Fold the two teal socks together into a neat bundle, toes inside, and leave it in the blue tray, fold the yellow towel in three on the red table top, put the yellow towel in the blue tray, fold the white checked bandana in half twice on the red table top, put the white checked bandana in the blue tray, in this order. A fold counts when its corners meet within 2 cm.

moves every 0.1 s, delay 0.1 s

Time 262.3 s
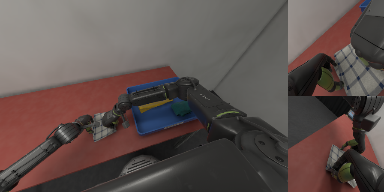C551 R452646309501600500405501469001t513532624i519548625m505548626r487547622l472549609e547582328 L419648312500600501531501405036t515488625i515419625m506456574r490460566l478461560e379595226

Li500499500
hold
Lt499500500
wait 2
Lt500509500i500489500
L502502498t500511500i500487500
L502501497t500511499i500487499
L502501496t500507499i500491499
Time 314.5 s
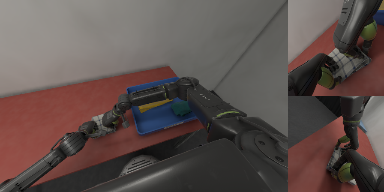C551 R452646309501600500405501469001t513532624i519548625m505548626r487547622l472549609e547582328 L428648303500600502531502405024t516473624i521433625m504434625r488439621l472436609e381599222

hold
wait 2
Lt499496500i500502500m500501500
L499503500t500490498i500506499m500503499
L498504501t501483496i500509498m500504499
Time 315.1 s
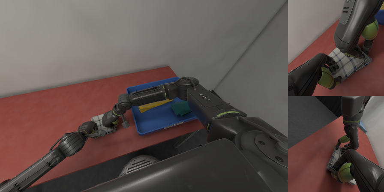C551 R452646309501600500405501469001t513532624i519548625m505548626r487547622l472549609e547582328 L427648303500600502531502405021t516471624i521435625m504435625r488439621l472436609e381599222

L498504501t501482495i500509498m500505499r500501500l500501500
L499503501i500507498m500504499r500502500l500502500
L500502501t500493498i499505499m500503500r500503500l500503500
L500503501i499505499m500503500r500503500l500503500
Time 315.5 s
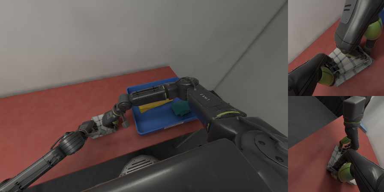C551 R452646309501600500405501469001t513532624i519548625m505548626r487547622l472549609e547582328 L427649304500600502531502405000t517457620i521443623m504441623r488440621l472438609e382599222

L500503501t500494498r500503500
L499504501t500493498i500505499m500502500l501502500
L499504502i500506499m500502500r500502500l501502500
L499504502t500492497m500502500l500502500
